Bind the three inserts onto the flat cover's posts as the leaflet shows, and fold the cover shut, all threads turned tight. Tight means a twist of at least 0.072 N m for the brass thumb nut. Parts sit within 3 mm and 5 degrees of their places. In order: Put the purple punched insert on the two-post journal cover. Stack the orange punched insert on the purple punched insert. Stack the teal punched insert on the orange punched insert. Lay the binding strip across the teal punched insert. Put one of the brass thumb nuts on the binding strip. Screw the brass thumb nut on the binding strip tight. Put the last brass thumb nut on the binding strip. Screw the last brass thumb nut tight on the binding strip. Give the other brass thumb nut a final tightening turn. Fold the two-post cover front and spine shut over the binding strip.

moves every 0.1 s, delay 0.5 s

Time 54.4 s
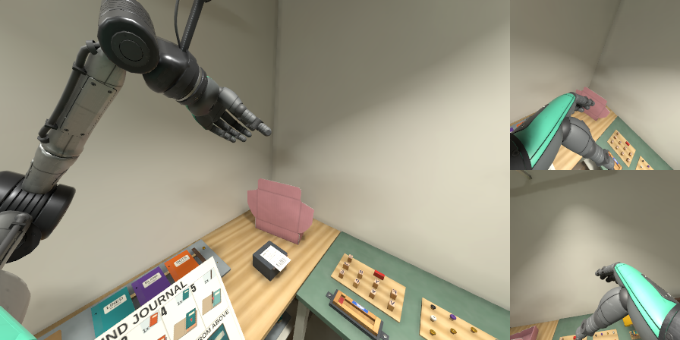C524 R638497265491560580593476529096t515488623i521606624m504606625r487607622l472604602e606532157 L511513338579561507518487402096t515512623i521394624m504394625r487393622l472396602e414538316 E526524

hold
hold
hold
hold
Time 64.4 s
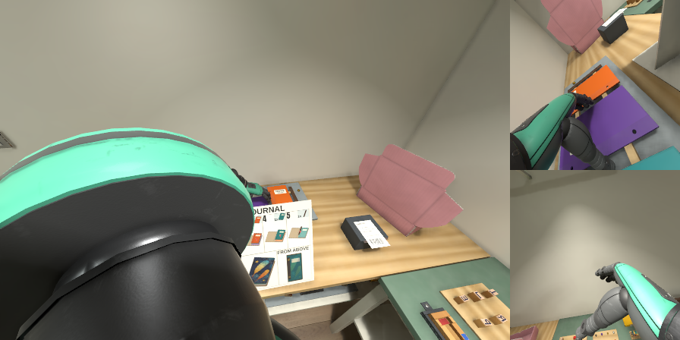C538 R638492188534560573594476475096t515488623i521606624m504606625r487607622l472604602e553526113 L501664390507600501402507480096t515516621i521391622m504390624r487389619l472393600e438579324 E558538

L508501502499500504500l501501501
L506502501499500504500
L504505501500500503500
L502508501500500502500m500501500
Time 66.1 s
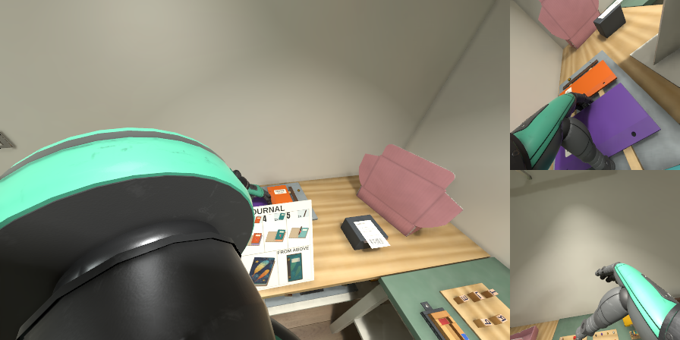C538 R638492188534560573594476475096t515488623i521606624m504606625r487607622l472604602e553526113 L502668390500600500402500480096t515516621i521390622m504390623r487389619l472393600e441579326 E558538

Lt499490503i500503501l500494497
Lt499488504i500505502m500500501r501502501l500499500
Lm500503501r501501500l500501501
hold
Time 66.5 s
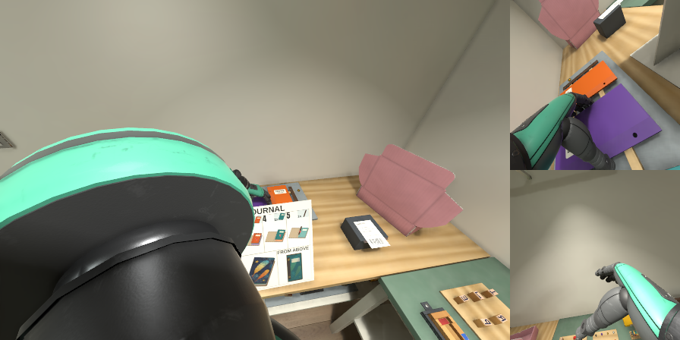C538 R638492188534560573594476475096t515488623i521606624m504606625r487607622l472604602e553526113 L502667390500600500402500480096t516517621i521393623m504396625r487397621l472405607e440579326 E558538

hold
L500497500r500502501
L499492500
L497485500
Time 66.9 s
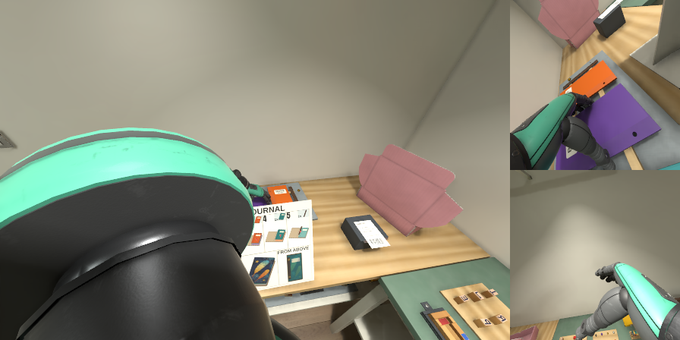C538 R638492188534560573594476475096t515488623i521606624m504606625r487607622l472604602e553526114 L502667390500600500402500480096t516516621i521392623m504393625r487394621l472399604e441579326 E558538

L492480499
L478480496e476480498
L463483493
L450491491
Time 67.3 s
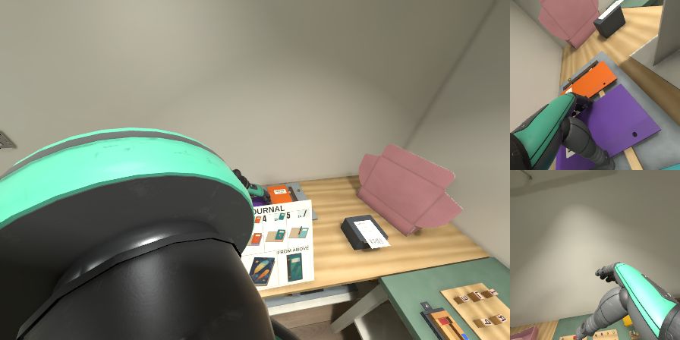C538 R638492188534560573594476475096t515488623i521606624m504606625r487607622l472604602e553526113 L502666390500600500402500480096t515515622i521392623m504394625r488394621l472401605e440579326 E558538

L441497490
L437500489
L437501489e480497475
L437501489499499500500e484498478
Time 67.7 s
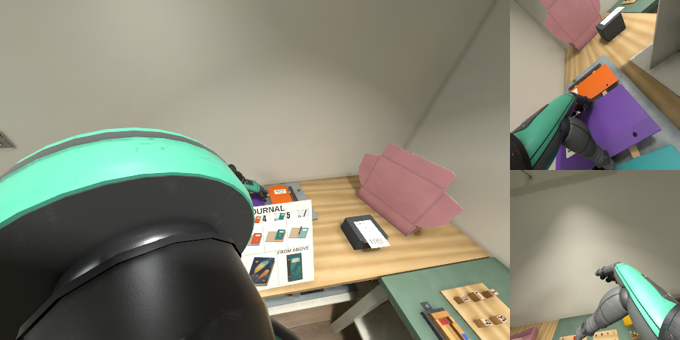C538 R638492188534560573594476475096t515488623i521606624m504606625r487607622l472604602e553526113 L493658389500600500402500480096t515515622i521392623m504394625r488394621l472401605e429570325 E558538

L438501489e487498480
L442501490500499501500e490499484
L448502491e493499488
L456504492
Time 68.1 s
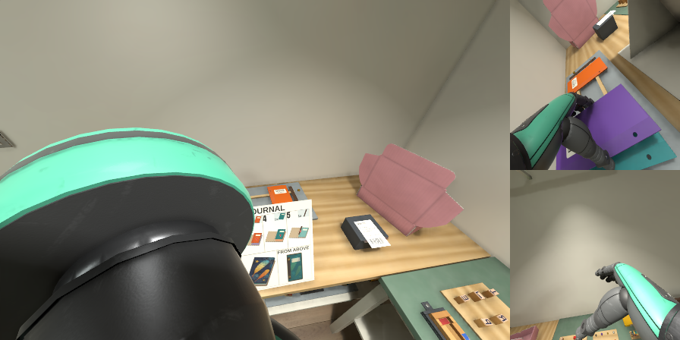C538 R638492188534560573594476475096t515488623i521606624m504606625r487607622l472604602e553526113 L471656385501600500402501480096t515514622i521392623m504394625r488394621l472401605e421569316 E558538

L465507493
L475508496
L483507497t501491503i500505502r500501500
L491505498t500495501i500504501m500503500r500501500l500501500
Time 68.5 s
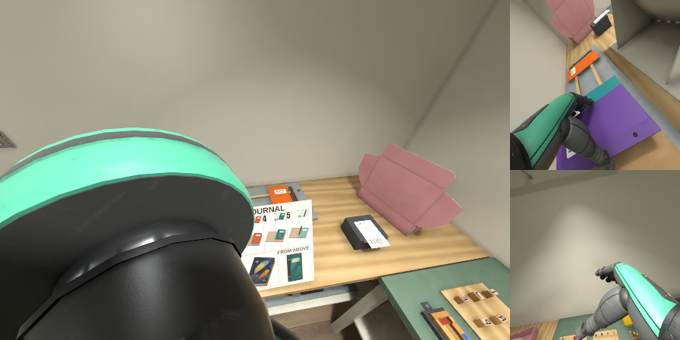C538 R638492188534560573594476475096t515488623i521606624m504606625r487607622l472604602e553526113 L443657380500600500402501479096t515514622i521392624m504394625r488394621l472401605e415569306 E558538

L496502499
L498501500t499498499i500503500m500504500r500505500l500504502
Li500504500m500508500r500510500
L500500500m500504500r500510500
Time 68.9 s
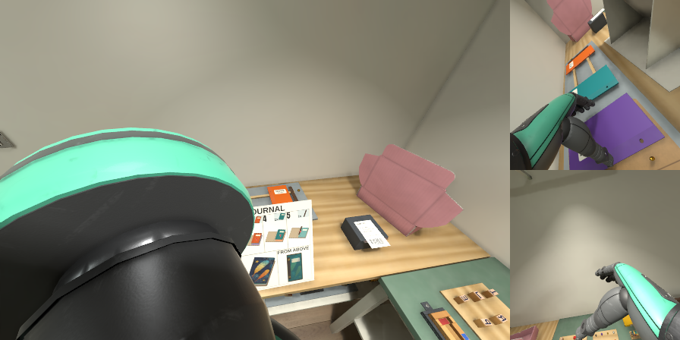C538 R638492188534560573594476475096t515488623i521606624m504606625r487607622l472604602e553526113 L431660378500600500402500479095t515506625i521397625m504396626r488395622l472401605e416571305 E558538

Lt500498500i500504500m500504500r500505500
Lt500496500i500503500m500504500r500503500
Li500503500
Li500499500m501500500
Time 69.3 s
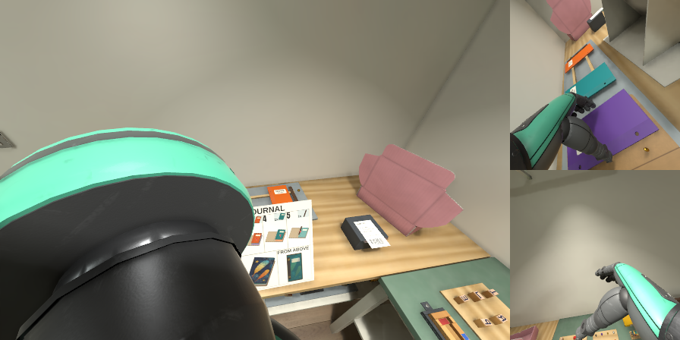C538 R638492188534560573594476475096t515488623i521606624m504606625r487607622l472604602e553526113 L430661378500600500402500479086t515503625i521402626m504400626r488400622l473406607e416571306 E558538

L499500501501500500500i500501500m500501500
L498499508506499501500t500497500i500500499
L497499515513498502500t500493501i500503500m500503500
L496499521519497504500t501500500i500499500m500500499
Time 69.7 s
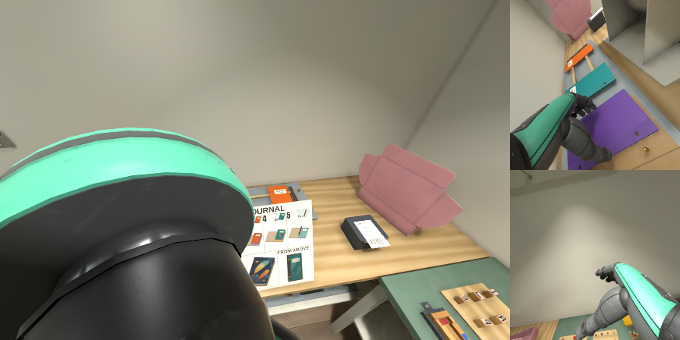C538 R638492188534560573594476475096t515488623i521606624m504606625r487607622l472604602e553526113 L430661378500600500402500479078t515500625i521406626m504406626r488407622l473406607e416571306 E558538

L495499525522497504500t500502500i500501500m500501500
L495498528524497504500
L495499528524497505500
L496501523522497505500
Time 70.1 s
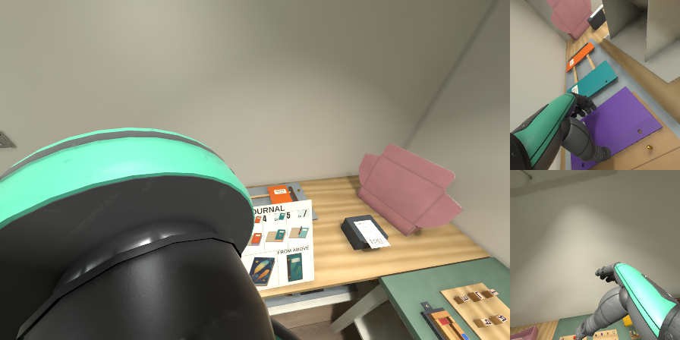C538 R638492188534560573594476475096t515488623i521606624m504606625r487607622l472604602e553526113 L429661381499600509403501478074t515496625i521407625m504407626r488407622l473406607e416572304 E558538

L496502520519498504500
L496504522511499502500
L496505524
L497505521
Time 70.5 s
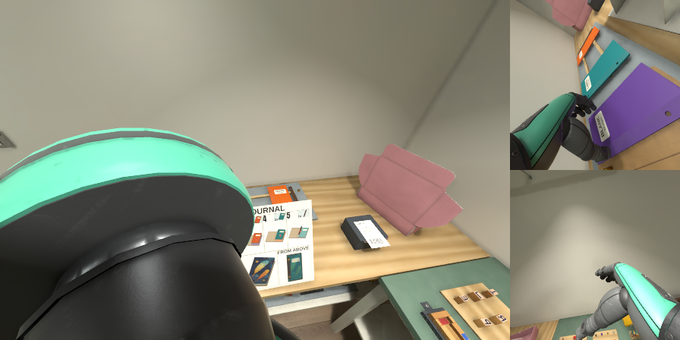C538 R638492188534560573594476475096t515488623i521606624m504606625r487607622l472604602e553526114 L427660392492593537403502474075t515498625i521408625m504408625r488407622l473406607e416576299 E558538

L498505514
L499503508
hold
L499499501
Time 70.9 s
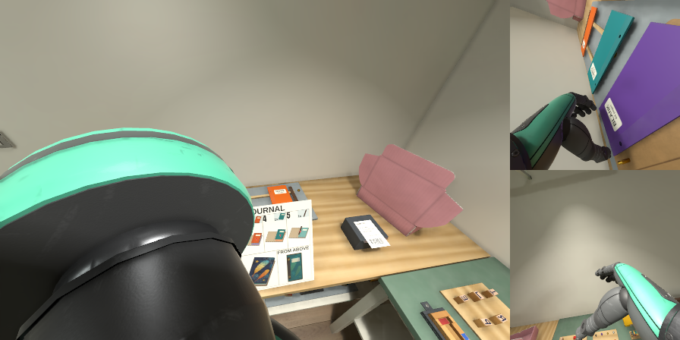C538 R638492188534560573594476475096t515488623i521606624m504606625r487607622l472604602e553526114 L425661404488582556404504473075t515498625i521408625m504408625r488407622l473406607e424584302 E558538

hold
hold
hold
hold
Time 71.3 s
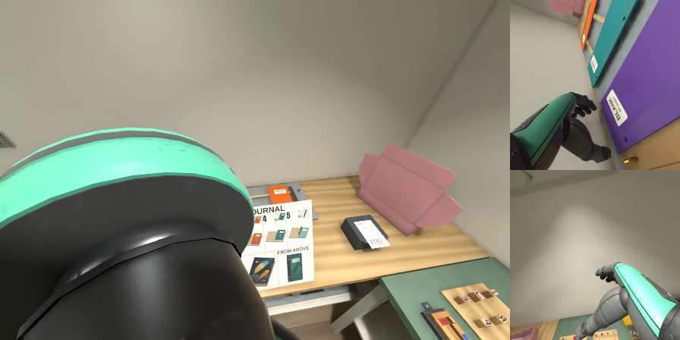C538 R638492188534560573594476475096t515488623i521606624m504606625r487607622l472604602e553526113 L424663408488582556404504473075t515498625i521408625m504408625r488407622l473406607e427584307 E558538

hold
L500500500
L501503501501499499500
L502505502
L502506502
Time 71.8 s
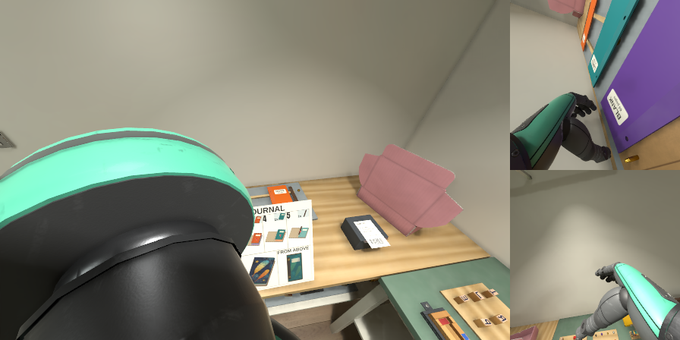C538 R638492188534560573594476475096t515488623i521606624m504606625r487607622l472604602e553526113 L424663408488582556404504473075t515498625i521408625m504408625r488407622l473406607e427584307 E558538

L502506501
L502505499
L501503496
L501501493
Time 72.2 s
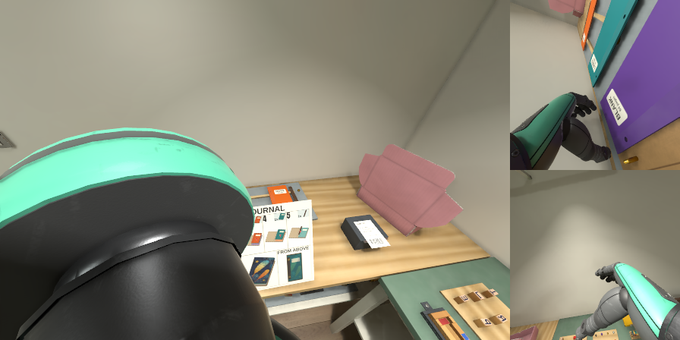C538 R638492188534560573594476475096t515488623i521606624m504606625r487607622l472604602e553526114 L424664409488582556404505472075t515498625i521408625m504408625r488407622l473406607e429585308 E558538

L501501490
L503500485e488500481
L505500478t502501500
L506500473
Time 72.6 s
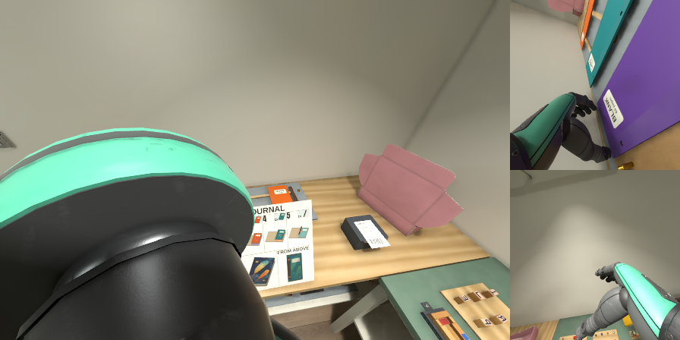C538 R638492188534560573594476475096t515488623i521606624m504606625r487607622l472604602e553526113 L425666408488582556404505472075t515498625i521408625m504408625r488407622l473406607e430585309 E558538

L506500472
L506500473t503501500
L506500473
L506500473
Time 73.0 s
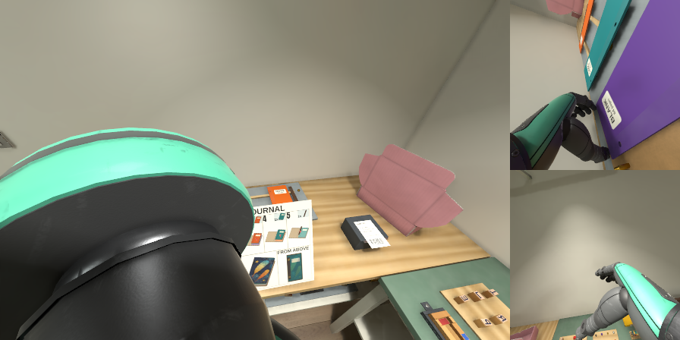C538 R638492188534560573594476475096t515488623i521606624m504606625r487607622l472604602e553526113 L426666402488582556404505472075t513498625i521408625m504408625r488407622l473406607e425586300 E558538

L505501474e493497475
L505501475
L505500477
L505500480
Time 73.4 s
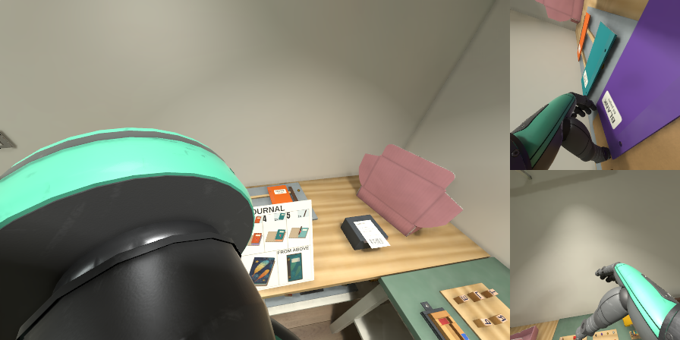C538 R638492188534560573594476475096t515488623i521606624m504606625r487607622l472604602e553526114 L429666392487582556404505472076t514499624i521408625m504408625r488407622l473406607e422586290 E558538

L504499483t502499500
L503498486
L503498488
L502499490t499500500
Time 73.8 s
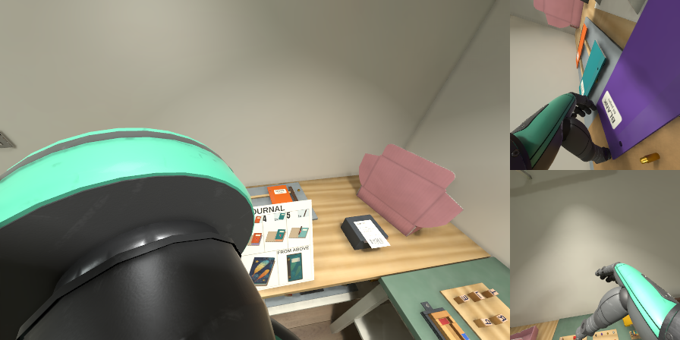C538 R638492188534560573594476475096t515488623i521606624m504606625r487607622l472604602e553526113 L431665381487582556404505472076t515499624i521408625m504408625r488407622l473406607e419585279 E558538

L502499491
hold
L501499498
L500498502
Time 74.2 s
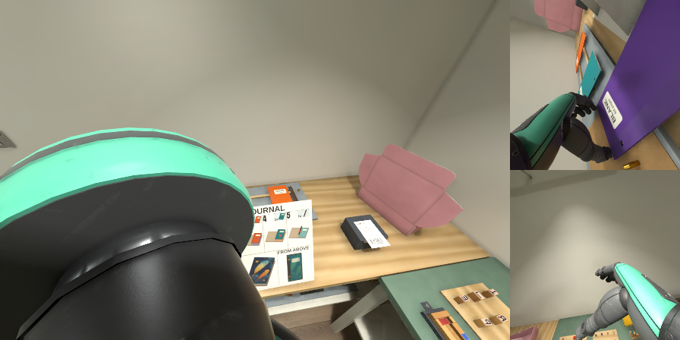C538 R638492188534560573594476475096t515488623i521606624m504606625r487607622l472604602e553526113 L433665373488582556404505472075t516499624i521408625m504408625r488407622l473406607e418583270 E558538

L499495504
L499488503
L500483499499500500500t500503500i500497500m500497500r500497500l500498499
L502485493495501499500t500508500i500491500m500491500r500492500l500493497e493490495
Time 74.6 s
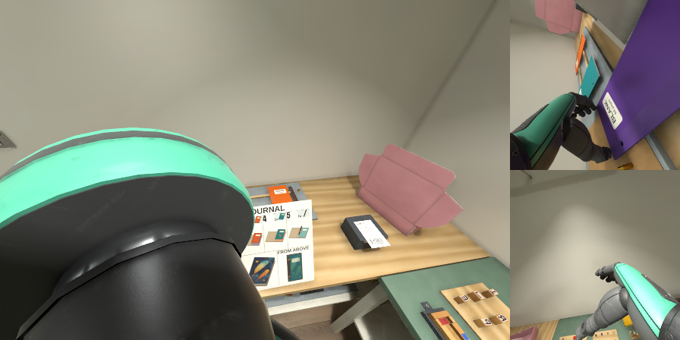C538 R638492188534560573594476475096t515488623i521606624m504606625r487607622l472604602e553526114 L433664371488582556404505472076t515499624i521408625m504408625r488407622l473406607e418583268 E558538

L503491486490502498500t500513499i500487499m500486500r500488500l499490495e495492496
L505497475483502497500t500514497i500486497m500485498r500488498l500489494e497494495
L508501465477503496500t500510497r500489498e499496495
L508503463475504496500i500496498e500499497
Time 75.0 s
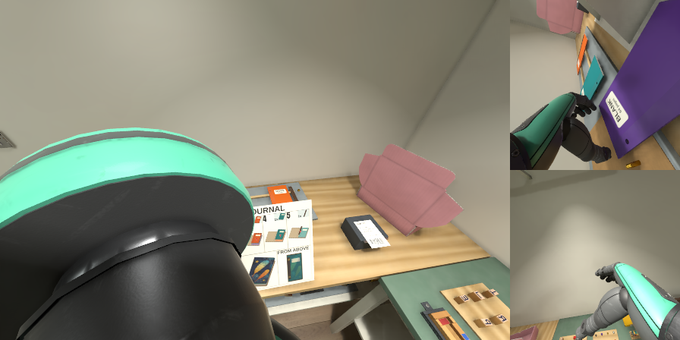C538 R638492188534560573594476475096t515488623i521606624m504606625r487607622l472604602e553526113 L433660371488582556404505472077t515499624i521408625m504408625r488407622l473406607e415580268 E558538

L507503464476504496500e502503499
L507505468482502497500e505507495
L506507473489501498500e505504492
L505508479494501499500e504502491
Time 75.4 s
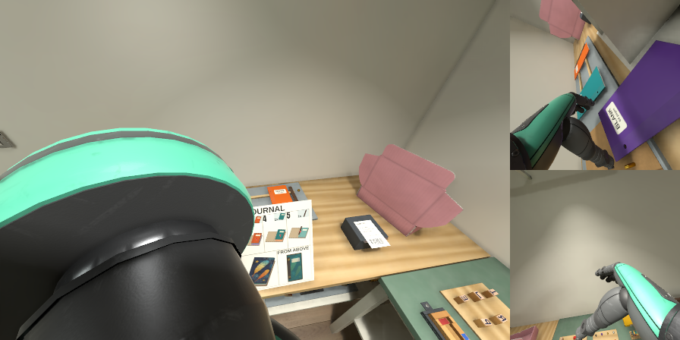C538 R638492188534560573594476475096t515488623i521606624m504606625r487607622l472604602e553526113 L435658363492591540404503474096t515513623i521393624m504393625r488394621l473397603e414578266 E558538

L504507484e503500492
L503506491
L501503496
hold
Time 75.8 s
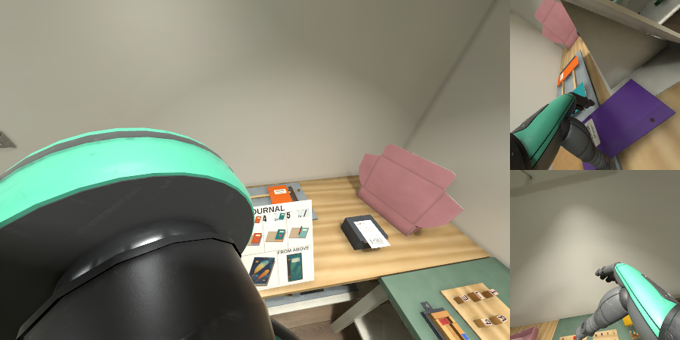C538 R638492188534560573594476475096t515488623i521606624m504606625r487607622l472604602e553526113 L438661346498599511403500477096t515517621i521394624m504390624r488389620l473396602e416579263 E558538

L500500499
hold
hold
hold
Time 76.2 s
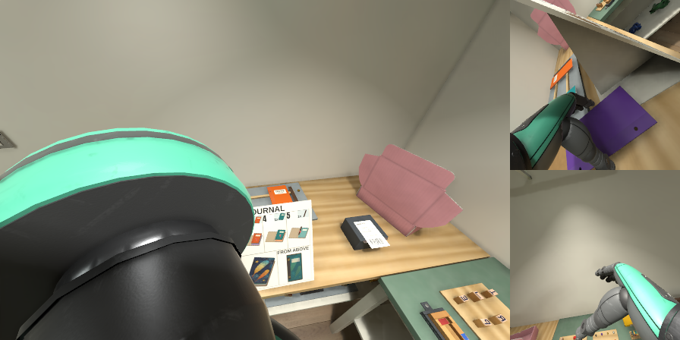C538 R638492188534560573594476475096t515488623i521606624m504606625r487607622l472604602e553526113 L440663341498600509403500478096t515517621i521394624m504390624r488389620l473396602e416579261 E558538

L503502498500497500500
L505503496500494499500
L505504496500494499500
L504505497500495500500
L503506498
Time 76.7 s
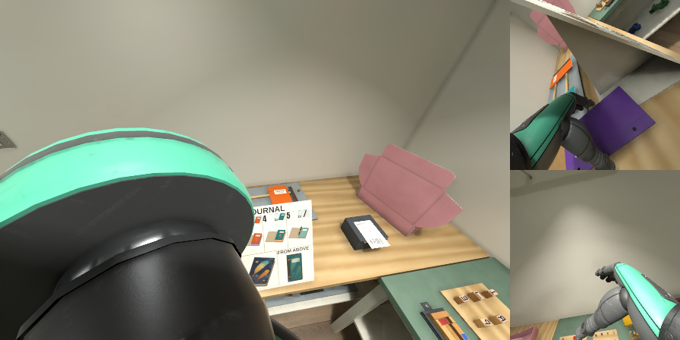C538 R638492188534560573594476475096t515488623i521606624m504606625r487607622l472604602e553526113 L440664341498600509403500478096t515517621i521394624m504390624r488389620l473396602e417579260 E558538

L501507499
L500507500
L500507500
L500507500i501495498
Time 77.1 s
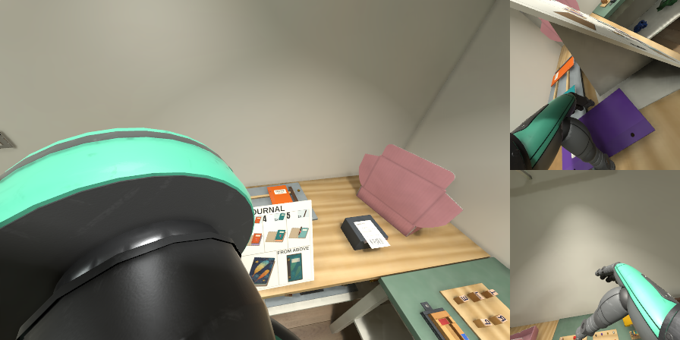C538 R638492188534560573594476475096t515488623i521606624m504606625r487607622l472604602e553526113 L441665339498600509404501471096t515517621i521394624m504390624r488389620l473396602e418580258 E558538

L500506500
Lt500499500i501495497
Li500496497
Lt500498500i500496497
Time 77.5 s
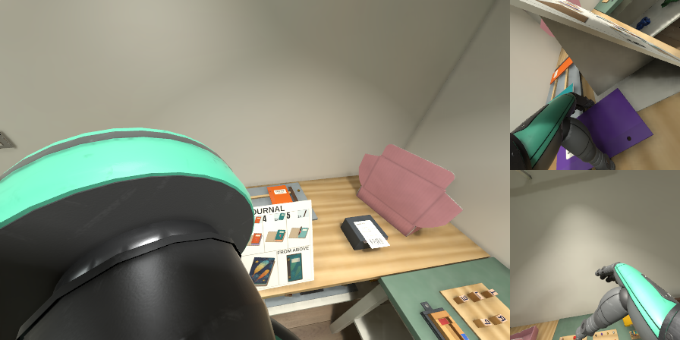C538 R638492188534560573594476475096t515488623i521606624m504606625r487607622l472604602e553526113 L442668339498600509405501469096t515517621i521394624m504390624r488389620l473396602e419581258 E558538

L500501500i500496496
Li500501500m500503501r500504502l499503502
Li500504502m500509502r500510502l499507504
L500499500t500501500i501500500m500512502r500513501l499510505
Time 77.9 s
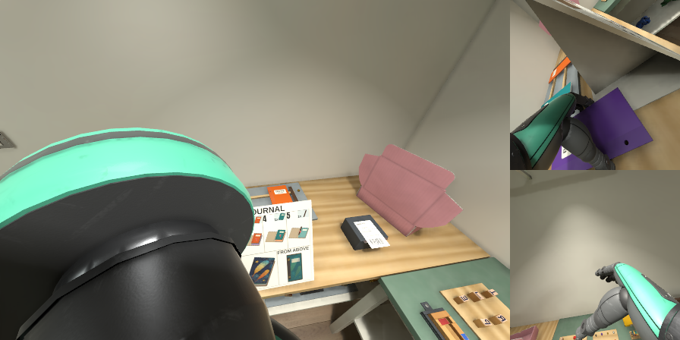C538 R638492188534560573594476475096t515488623i521606624m504606625r487607622l472604602e553526113 L442670339498600509405501469096t515517621i521391623m504390624r488389620l473396602e420582258 E558538

Li500499499m500512501r500502500l500504502
L499500500m500511500r500497500l500503502
Lt499495501i500503501m500499500r500503501l500496498
Lt499489503i500506503m500499501r500503501
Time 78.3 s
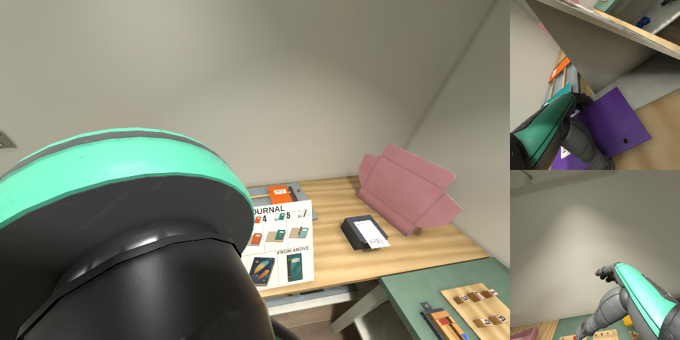C538 R638492188534560573594476475096t515488623i521606624m504606625r487607622l472604602e553526113 L442670339498600509405501469096t515515621i521390622m504392624r488392621l472399604e420582258 E558538

Lt499487503i500507503m500500501r500502501
Lt499490503m501503501r500502500
Lm501505500r501503501
Lt499493502
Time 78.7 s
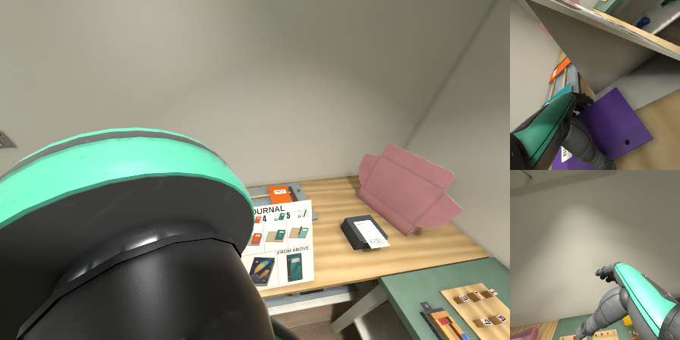C538 R638492188534560573594476475096t515488623i521606624m504606625r487607622l472604602e553526113 L442670339498600509405501469096t516518620i521390621m504399625r487394621l472405607e420582258 E558538

L500500500500500500500m500505501r501504501
L500500500
Lt498492502r500503501
hold
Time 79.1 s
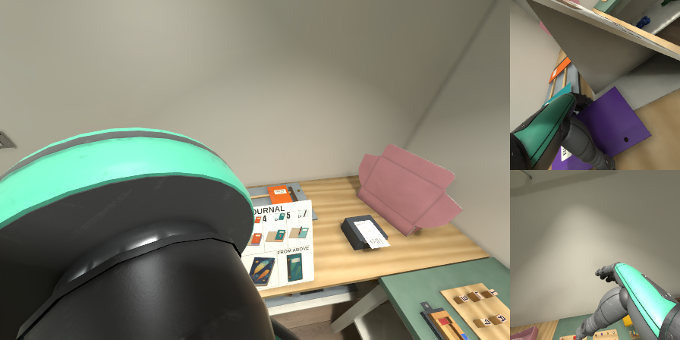C538 R638492188534560573594476475096t515488623i521606624m504606625r487607622l472604602e553526113 L442670339498600509405501469096t516514622i521393623m504396625r487395621l473403606e420582258 E558538

hold
L500497500
L500494500
L500491501499501500500
L500489502498502500500
L500486504497504499500
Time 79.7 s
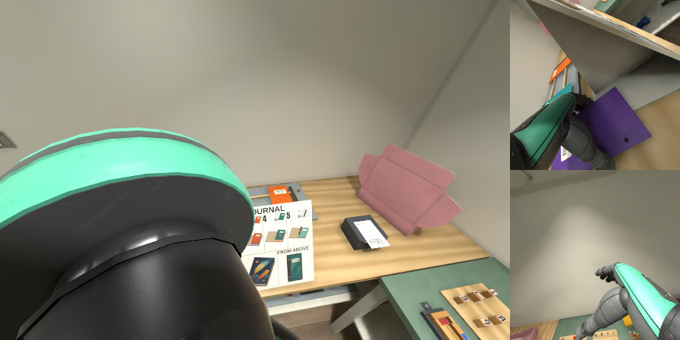C538 R638492188534560573594476475096t515488623i521606624m504606625r487607622l472604602e553526113 L442670339498600509405501469096t516514622i521393623m504397625r487395622l473402606e420582258 E558538

L499485505496505499500
L499485505495505499500
L500487504496504499500
L500491502497503500500
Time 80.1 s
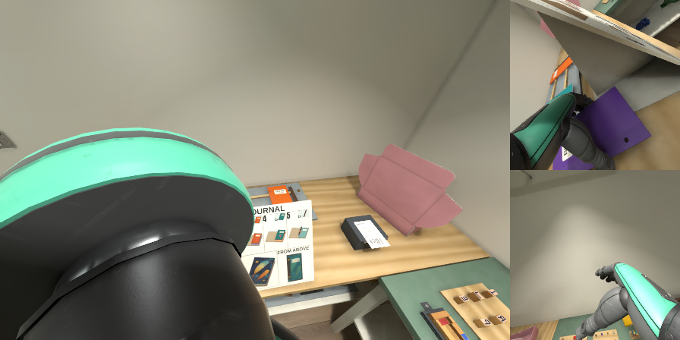C538 R638492188534560573594476475096t515488623i521606624m504606625r487607622l472604602e553526113 L442666339498600508404500471096t516514622i521393623m504396625r487394622l472402606e418581258 E558538

L500495501
hold
L500499500500500499500t498494501
hold
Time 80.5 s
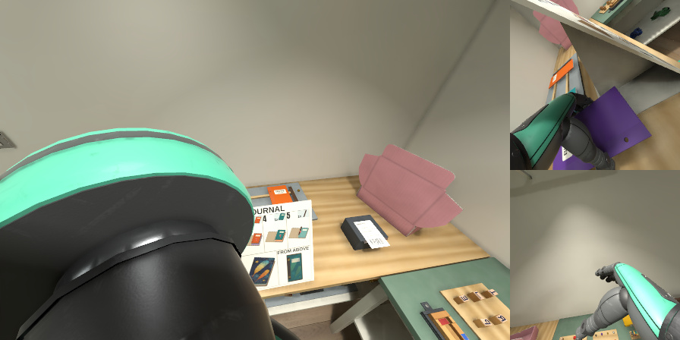C538 R638492188534560573594476475096t515488623i521606624m504606625r487607622l472604602e553526113 L442661341500600502403500477096t516514622i521393623m504396625r487394622l472402606e415578263 E558538

hold
hold
L496500513500500501500
L492501525e505512519
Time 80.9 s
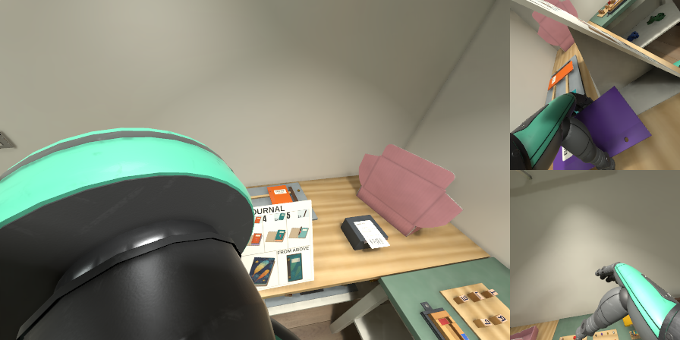C538 R638492188534560573594476475096t515488623i521606624m504606625r487607622l472604602e553526113 L441659341500600500402500478096t516514622i521393623m504396625r487394622l472402606e415578264 E558538

L490501532501500501500e507515524
L490501532
L490500533501500502500
L490501532
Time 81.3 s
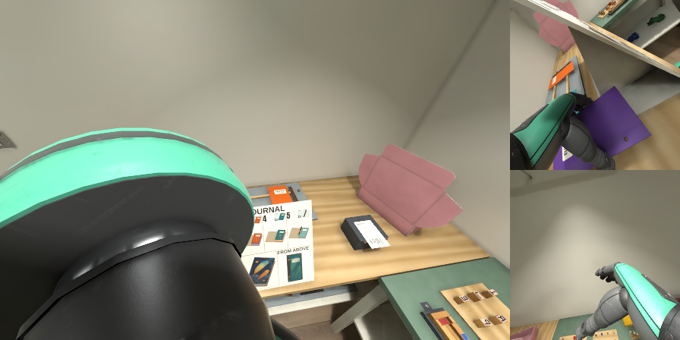C538 R638492188534560573594476475096t515488623i521606624m504606625r487607622l472604602e553526114 L441659343500600500402500478096t516514622i521393623m504396625r487394622l472402606e414578266 E558538

L490501531501500502500t497495501
L490500530
L492500524
L495500517
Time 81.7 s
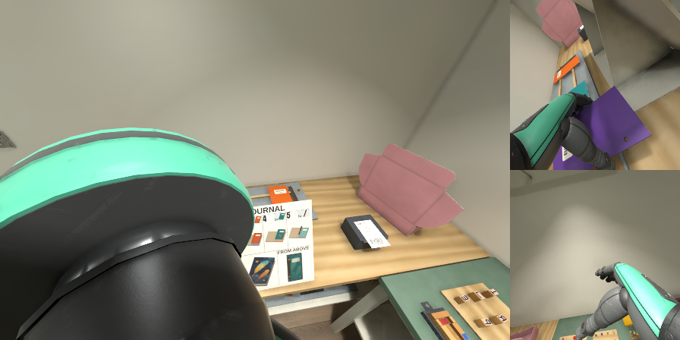C538 R638492188534560573594476475096t515488623i521606624m504606625r487607622l472604602e553526113 L436660356499600501402499478096t516514622i521393623m504396625r487394622l472402606e416582277 E558538

L497500510
L499500505501500501500
hold
hold
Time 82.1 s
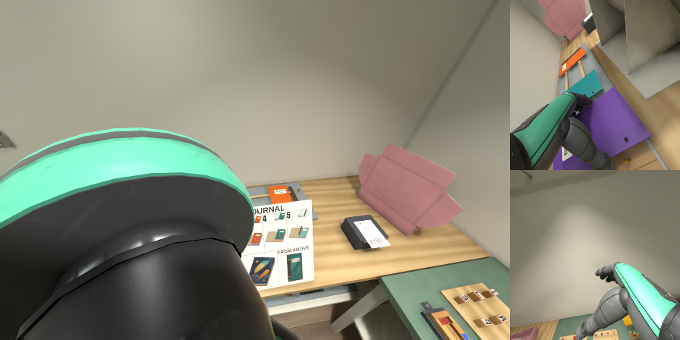C538 R638492188534560573594476475096t515488623i521606624m504606625r487607622l472604602e553526113 L433660368497600501402498479096t515514622i521393623m504396625r487394622l472402606e418582287 E558538

hold
hold
hold
L495500499
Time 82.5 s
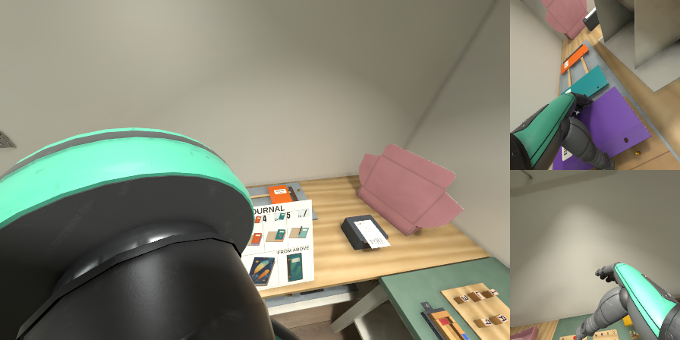C538 R638492188534560573594476475096t515488623i521606624m504606625r487607622l472604602e553526113 L431660372496600502402497479096t515514622i521393623m504396625r487394622l472402606e419582293 E558538

L491501498
L489502498500499501500
L491503498
L494503499
L498502499
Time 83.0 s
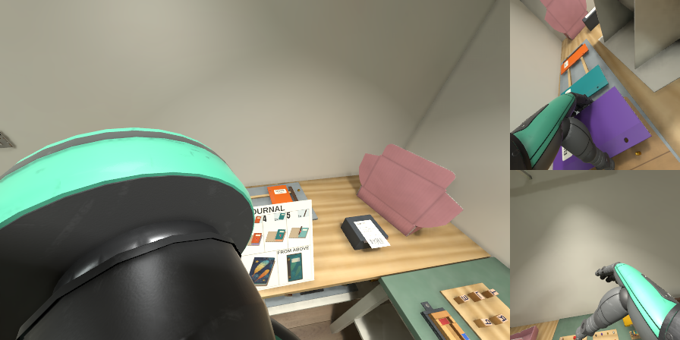C538 R638492188534560573594476475096t515488623i521606624m504606625r487607622l472604602e553526113 L431661371496600502402497479096t515514622i521393623m504396625r487394622l472402606e419582292 E558538

L500502500
L500503500
L500503500t499495501r500504501
L500503500
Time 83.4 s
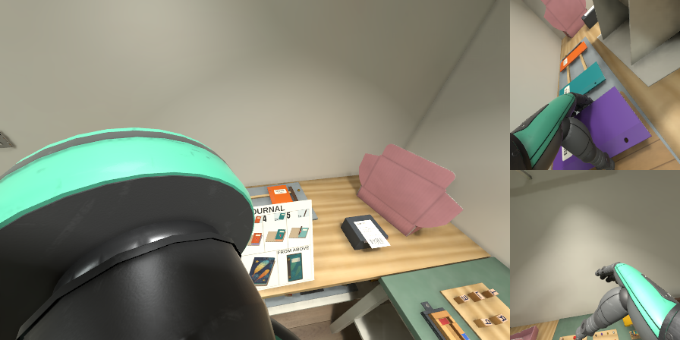C538 R638492188534560573594476475096t515488623i521606624m504606625r487607622l472604602e553526113 L427662371495600502403496478096t515514622i521393623m504396625r487394622l472402606e419582293 E558538

L500504500
L500504500
L500503500
hold
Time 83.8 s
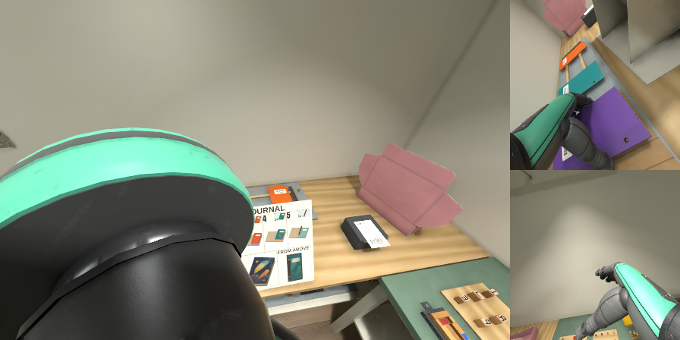C538 R638492188534560573594476475096t515488623i521606624m504606625r487607622l472604602e553526113 L427663370495600502403496478096t515514622i521393623m504396625r487394622l472402606e419583293 E558538

hold
L500500500
hold
hold
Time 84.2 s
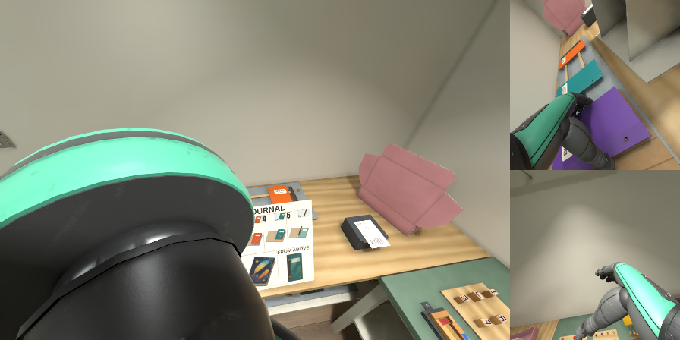C538 R638492188534560573594476475096t515488623i521606624m504606625r487607622l472604602e553526113 L427665370495600502403496478096t516514622i521393623m504396625r487394622l472402606e420583294 E558538

hold
L500500500499500500500t499497501i500502501m500503501r500502501
Lt499500500i500501500m500500501r500500501l500499500
Lt500501500i500499499m500499500r500499500
L500499500t500501500i500498499m500498500r500498499l500498499
Lt500501500i500497498m500498499r500497498l500498499
Lt500502499i500496498m500497498r500497498l500497499
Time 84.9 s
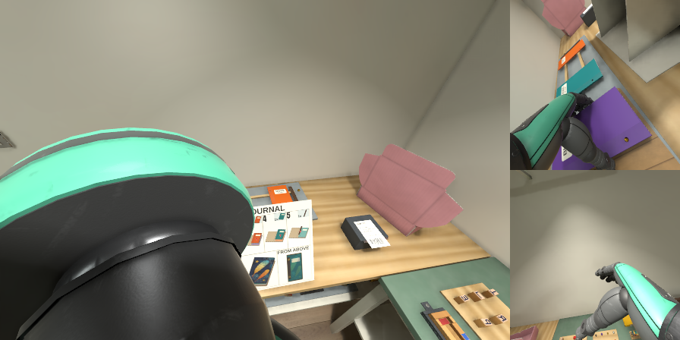C538 R638492188534560573594476475096t515488623i521606624m504606625r487607622l472604602e553526113 L427665371495600502403496478096t516514622i521393623m504396626r487394622l472402606e420583294 E558538

Lt500506496i500492495m500492495r500493496l500493496
Lt500505497i500494497r500495498l500493496
Lt499502499i500497499m500496498r500497499
Li500501501l500496497
